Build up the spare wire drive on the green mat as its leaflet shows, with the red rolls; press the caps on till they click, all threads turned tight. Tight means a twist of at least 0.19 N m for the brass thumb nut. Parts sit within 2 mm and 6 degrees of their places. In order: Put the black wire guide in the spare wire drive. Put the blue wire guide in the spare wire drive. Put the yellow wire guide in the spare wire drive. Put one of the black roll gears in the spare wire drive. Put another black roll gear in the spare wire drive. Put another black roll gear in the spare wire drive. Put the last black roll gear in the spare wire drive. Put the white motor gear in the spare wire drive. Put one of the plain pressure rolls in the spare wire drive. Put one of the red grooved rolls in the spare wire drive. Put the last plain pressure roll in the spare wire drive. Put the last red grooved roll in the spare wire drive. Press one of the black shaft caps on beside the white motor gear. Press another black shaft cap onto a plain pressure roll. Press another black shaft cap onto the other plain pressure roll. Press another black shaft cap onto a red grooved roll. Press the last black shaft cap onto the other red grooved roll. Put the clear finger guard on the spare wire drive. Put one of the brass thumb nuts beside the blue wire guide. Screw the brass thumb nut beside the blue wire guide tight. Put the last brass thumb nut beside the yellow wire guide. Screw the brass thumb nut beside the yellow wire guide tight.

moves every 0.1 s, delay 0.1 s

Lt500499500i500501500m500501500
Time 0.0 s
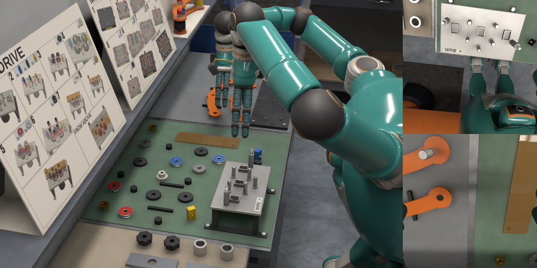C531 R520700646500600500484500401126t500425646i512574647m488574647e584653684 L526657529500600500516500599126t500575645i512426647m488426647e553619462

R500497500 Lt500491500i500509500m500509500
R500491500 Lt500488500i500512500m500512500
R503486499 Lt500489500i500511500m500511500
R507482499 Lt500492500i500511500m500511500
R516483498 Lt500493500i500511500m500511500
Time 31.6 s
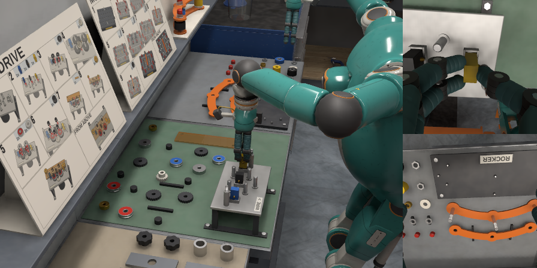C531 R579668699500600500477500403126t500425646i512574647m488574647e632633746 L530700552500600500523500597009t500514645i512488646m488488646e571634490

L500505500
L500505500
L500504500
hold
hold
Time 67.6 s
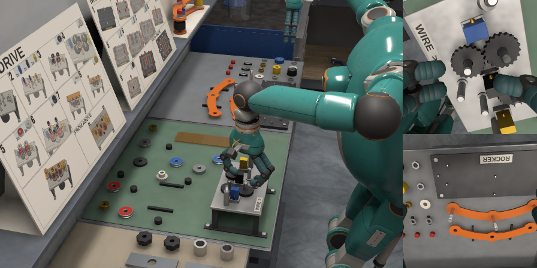C531 R579668699500600500477500403126t500425646i512574647m488574647e632633746 L529701527500600500420500560044t500531629i512470631m488470631e587630481

L487483513498506504500t500513514
L477487523497509506500t500509508i500495505m500495505
L469492531496512509500t500505503i500496502m500497502
L463497536495515512500e465508519
L459499540495518514500t500500499e465508522
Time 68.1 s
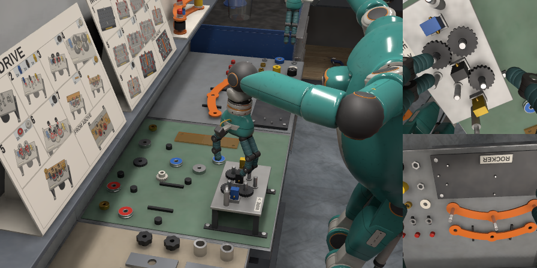C531 R579668699500600500477500403126t500425646i512574647m488574647e632633746 L519694537490599496429496570075t500547646i512455646m488455646e578632485

L459502541496520516500e468511522
L460506540497521517500e474511520
L459512539498521517500
L459512539500520517500
L460519538501519516500
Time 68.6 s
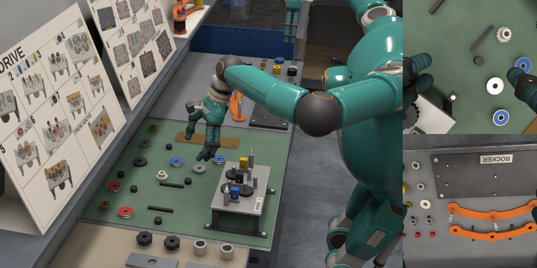C531 R579668699500600500477500403126t500425646i512574647m488574647e633632746 L496696559460592499463485592076t500547645i512454647m488454646e561638497

L460520537502517515500
L461523536502514512500
L461526536502510508500
L461527536502505505500
L462526534501502502500e478519542
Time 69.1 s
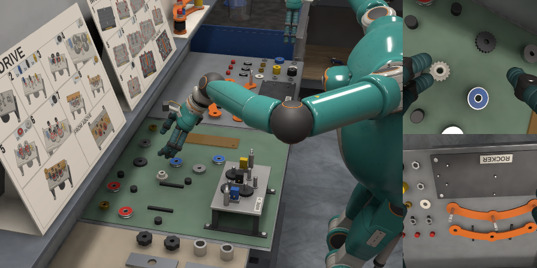C531 R579668699500600500477500403126t500425646i512574647m488574647e632633746 L474707580443580515495478597076t500547645i512454647m488454646e550650510

L465523529
L469518524
L478512514
L485506506
L492502501
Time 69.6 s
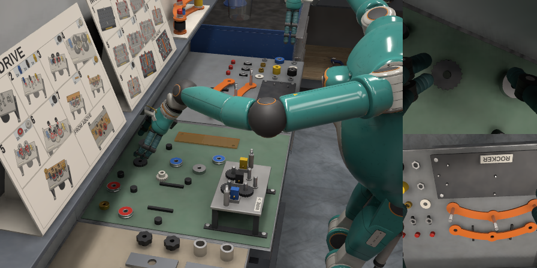C531 R579668699500600500477500403126t500425646i512574647m488574647e632633746 L456717596442579517497477597076t500547645i512454647m488454646e541659531

hold
hold
L500501499
hold
hold
L500501502
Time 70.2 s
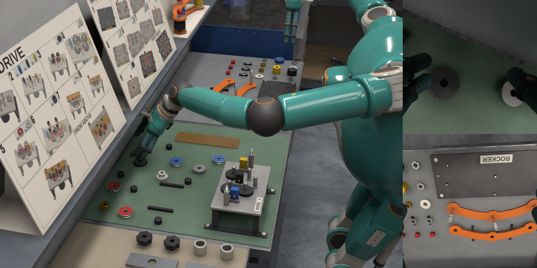C531 R579668699500600500477500403126t500425646i512574647m488574647e633633746 L454718596441579517497477597076t500547645i512454647m488454646e540659533

L500502505
L500504509
L500506511
L500508509
L500508505
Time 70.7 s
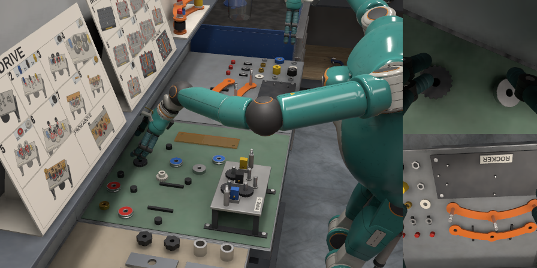C531 R579668699500600500477500403126t500425646i512574647m488574647e633633746 L454719599441579517497477597076t500547645i512454647m488454646e540661536

L500508503
L500507501
hold
hold
hold
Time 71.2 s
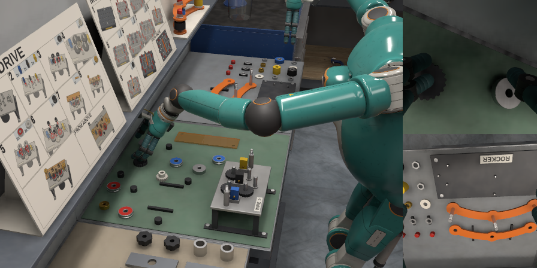C531 R579668699500600500477500403126t500425646i512574647m488574647e633633746 L454722601441579517497477597076t500547645i512454647m488455646e540662537

hold
L502502501m500499501
L506501502
L511501504
L517501507m500498500
L522501510
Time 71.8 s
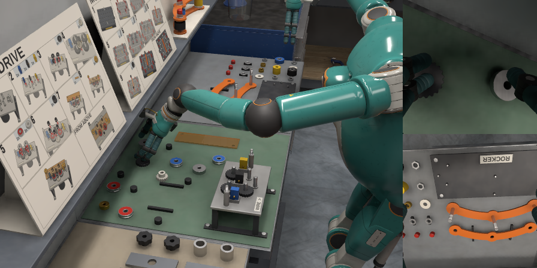C531 R579668699500600500477500403126t500425646i512574647m488574647e632633746 L458723602441579517497478597076t500547645i512454647m488454647e540662536

L525501511
L526501512
L527501513
L528501514
L528500513m500501500
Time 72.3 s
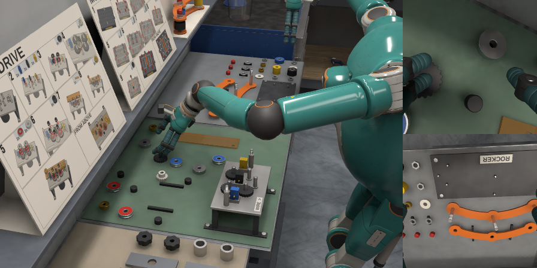C531 R579668699500600500477500403126t500425646i512574647m488574647e633633746 L471723608441579517497477597077t500547645i512454647m488453647e540662533

L528501511
L528501510
L528500509m500501500
L527501508m500501500
L524501507500499500500
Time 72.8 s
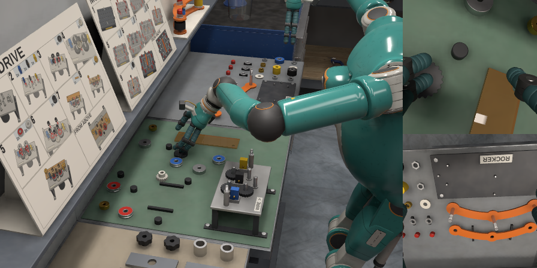C531 R579668699500600500477500403126t500425646i512574647m488574647e633633746 L487723614441579517497477597076t500547645i512454647m488454647e541663532

L520501506m500501500
L514501505
L508501503
L504501501
hold
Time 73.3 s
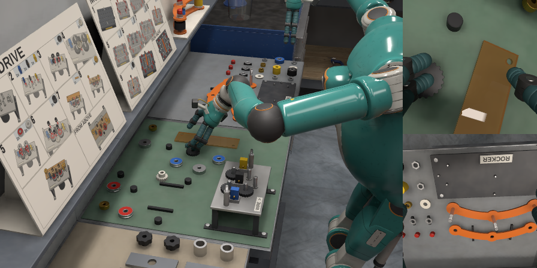C531 R579668699500600500477500403126t500425646i512574647m488574647e633633746 L495723616441579516497477597076t500547645i512454647m488455647e541664533

hold
L500496500500498499500t500497498i500504497m500504496
L500491501500495498500t500491492i500512486m500512485
L500485501500489495500t500488487i500513485m500512485
L500483499499482492500t500489490i500502498m500499500
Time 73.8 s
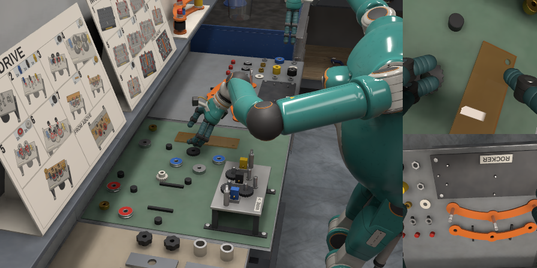C531 R579668699500600500477500403126t500425646i512574647m488574647e632633746 L495720616442581513491478597060t500541641i512463639m488464638e540663534

L500483496500475490500t500496498i500500502m500499502
L500486491500471488500t500502500i500502496m500502496
L501491487501470487500t500502499i500504493m500504493
L501495486503469487500t500499494m500503494
L500500486505469488500t500498499i500499501m500500501
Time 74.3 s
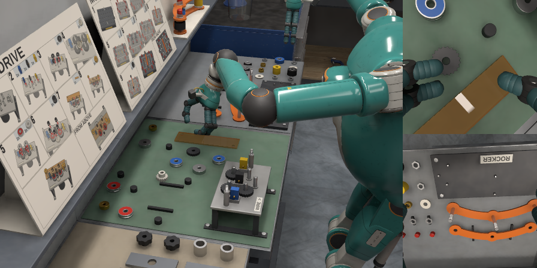C531 R579668699500600500477500403126t500425646i512574647m488574647e633633746 L495713611461591489441484579050t500535634i512468632m488468632e538659544

L500505487506470489500t500500499i500500499m500500499
L500510490507470489500t500500501i500501499m500501499
L499513494508470490500t500499501i500503498m500503498
L499517496509470492500t500499498i500499500m500499500
L499518497509470493500i500499500m500499500
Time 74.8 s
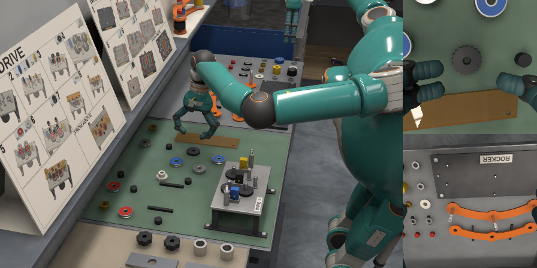C531 R579668699500600500477500403126t500425646i512574647m488574647e633633746 L496718606489599487405493531047t500533632i512469630m488469630e538663547

L499518498509473494500t500500498
L500516500508479496500
L500513499506485498500
L499509499504491500500
L500504500502496500500
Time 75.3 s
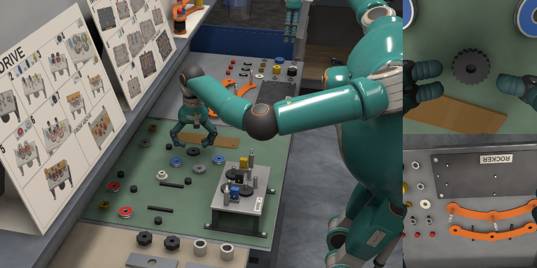C531 R579668699500600500477500403126t500425646i512574647m488574647e633633746 L496726605500600499401500489048t500533630i512468631m488468631e540670545

hold
hold
L500501500
hold
hold
L499502500
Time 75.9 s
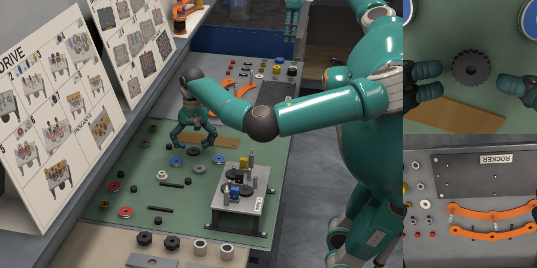C531 R579668699500600500477500403126t500425646i512574647m488574647e633633746 L496727605500600501401500488048t500533630i512468631m488468631e540671544

L499505499
L499510499
L499513500
L499510500
L499506500
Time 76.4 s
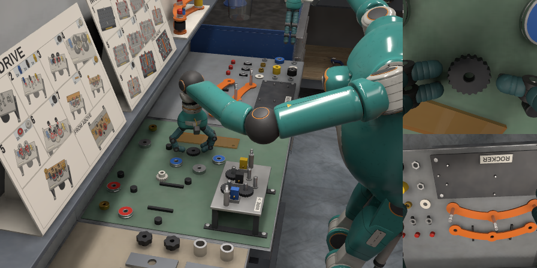C531 R579668699500600500477500403126t500425646i512574647m488574647e633633746 L495731605500600500401500488048t500533630i512468631m488468631e541673545

L500503500
hold
L500502500
hold
Lt500497500i500504500m500504500
Lt500490500i500505500m500505500
hold
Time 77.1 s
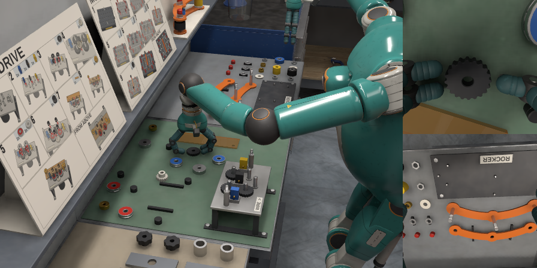C531 R579668699500600500477500403126t500425646i512574647m488574647e633633746 L495732605500600501401500488048t500533629i512468630m488468630e541673545

Lt500495500i500505500m500505500
Lt500503500i500505500m500505500
Lt500503500i500500501m500500501
Lt500500499i500501500m500500499
Lt500496499m500501500
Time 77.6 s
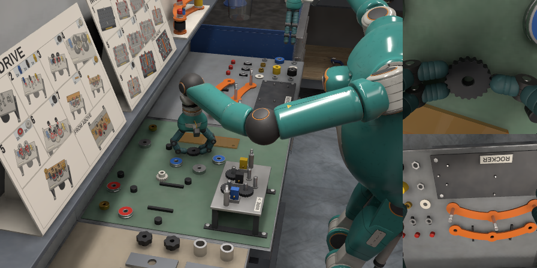C531 R579668699500600500477500403126t500425646i512574647m488574647e632633746 L495732605500600501401500488037t500528629i512473630m488474630e541673545

L499501500t500495499i500503499m500503499
L500495499
L501487497t500496499i500505499m500504499
L506476489m500504499
L513468479
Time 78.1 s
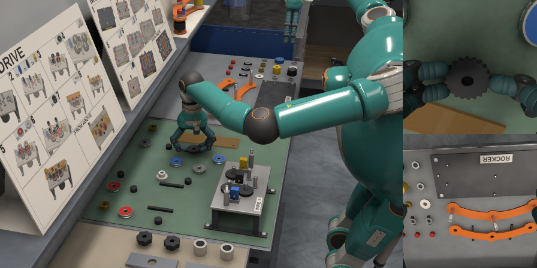C531 R579668699500600500477500403126t500425646i512574647m488574647e632633746 L496729604500600501401500488034t500525629i512474630m488474630e540672544

L519463468m500504499
L523460462500499500500t500495498
L525459459i500504499e511475454
L527461457e515470453
L528466454
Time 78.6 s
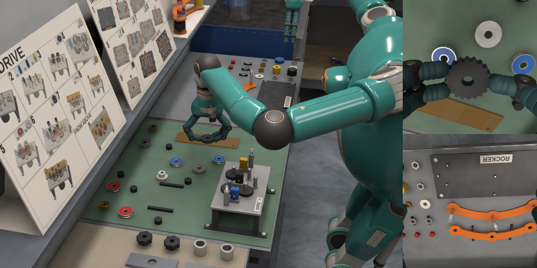C531 R579668699500600500477500403126t500425646i512574647m488574647e633633746 L507708585499600501401499487034t500525629i512474630m488475630e544663523

L530472451
L531479448499499499500
L532487448
L532495449
L529501452
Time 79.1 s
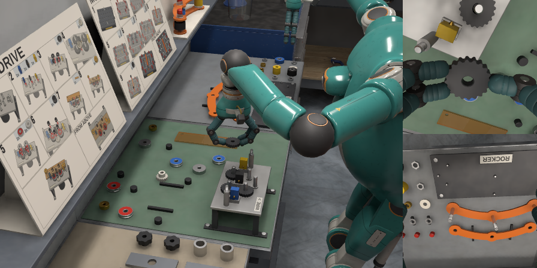C531 R579668699500600500477500403126t500425646i512574647m488574647e633633746 L524696558499600500401499486034t500525629i512474630m488475630e560650496

L523508462
L516513475
L508515487
L502514496500499500500
L500509500
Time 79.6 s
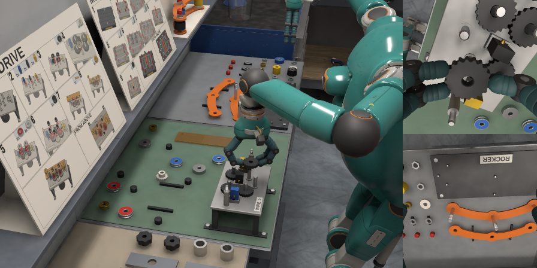C531 R579668699500600500477500403126t500425646i512574647m488574647e633633746 L533702543500600501401500485034t500525629i512474630m488475630e579641483

L500503500
hold
hold
L499500500
L498500501
L498502501
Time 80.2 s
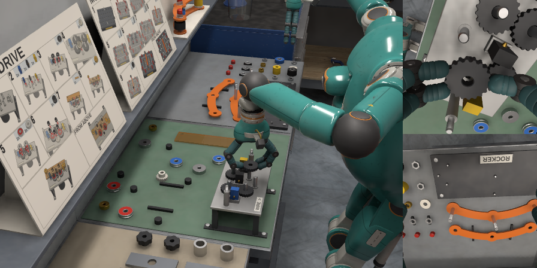C531 R579668699500600500477500403126t500425646i512574647m488574647e633633746 L533703543500600501401500485034t500525629i512474630m488475630e579642483

L499504500
L500505500
L501504500
L500505500
L500505500
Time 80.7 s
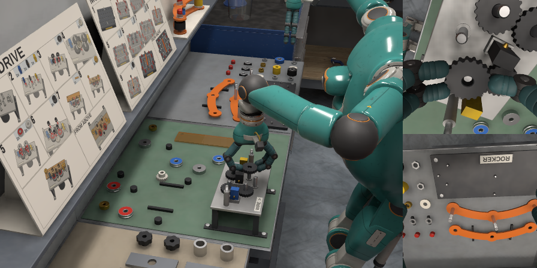C531 R579668699500600500477500403126t500425646i512574647m488574647e633633746 L533706543500600501401500485034t500525629i512474630m488475630e578643483

L500505500
L500505500
L500505500
L500505500
L500504500
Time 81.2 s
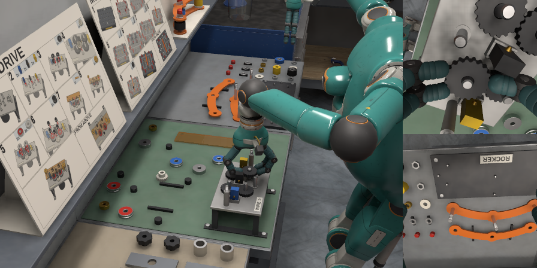C531 R579668699500600500477500403126t500425646i512574647m488574647e633633746 L533708543500600501401500485034t500525629i512474630m488475630e578644483

hold
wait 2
Lt500498499i500502499m500502499
Lt500499500i500501500m500501500
Lt500502500i500498500m500498500
Lt500503500i500497500m500497500
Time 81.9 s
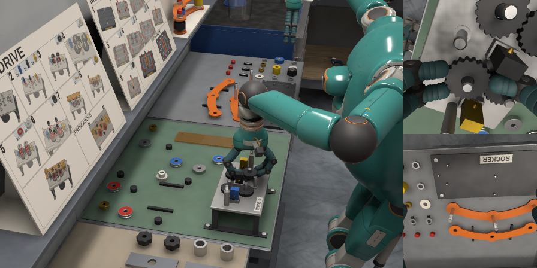C531 R579668699500600500477500403126t500425646i512574647m488574647e633633746 L533709543500600501401500485035t500526629i512474630m488474630e578645483

hold
Lt500502500
Lt500502500
hold
L500497500
L500492500
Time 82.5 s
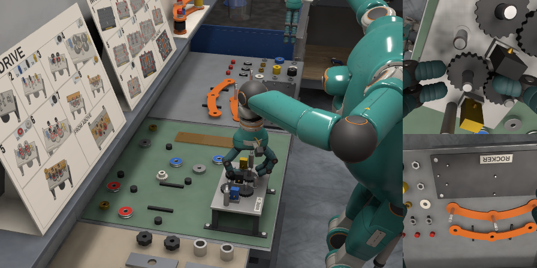C531 R579668699500600500477500403126t500425646i512574647m488574647e633633746 L533709543500600501401500485041t500529629i512471630m488471630e578645483

L499484500
L498477501
L496477502
L494484503
L494492503
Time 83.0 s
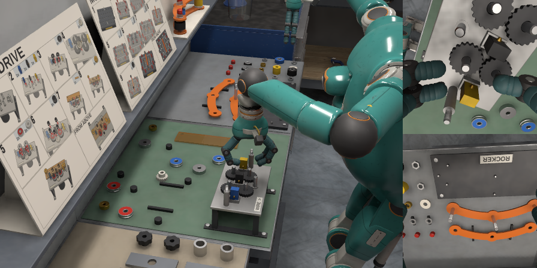C531 R579668699500600500477500403126t500425646i512574647m488574647e633633746 L532700543500600501401500485042t500530629i512471630m488471630e578642483

L497497502
L499499500
hold
hold
Lt500502502i500498502m500498502
Lt500510509i500489510m500488510
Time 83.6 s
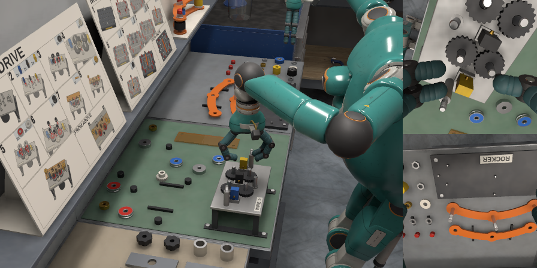C531 R579668699500600500477500403126t500425646i512574647m488574647e633633746 L530698544500600500401500485042t500530629i512471630m488471630e576643484

Lt500527517i500473516m500472516
Lt500534515i500467514m500466514
Lt500531507i500472507m500472507
hold
Lt500511498i500490499m500490499
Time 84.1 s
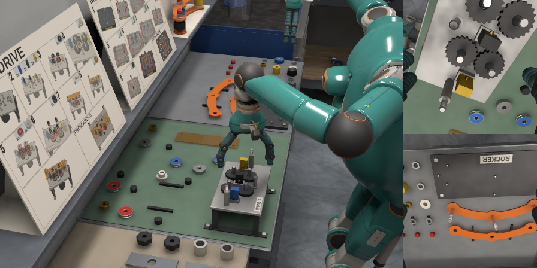C531 R579668699500600500477500403126t500425646i512574647m488574647e633633746 L530698544500600500401500485118t500568647i512433648m488433648e576643484

hold
hold
Lt500501500
L499497501500501500500t500490500i500508500m500509500
L497492501500504500500t500487500i500512500m500512500
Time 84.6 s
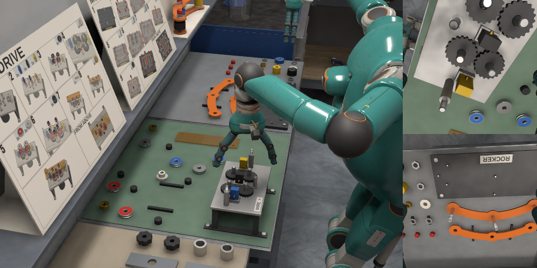C531 R579668699500600500477500403126t500425646i512574647m488574647e633633746 L530698544500600500401500485126t500575645i512427647m488426647e576643484

L492491504500509499500t500489500i500511500m500511500
L484494508499515499500t500492499i500510499m500511499
L477497511499522500500t500494500i500511500m500511500
L474498513499529500500t500494500i500511500m500511500
L473499514499533500500t500494500i500512500m500512500
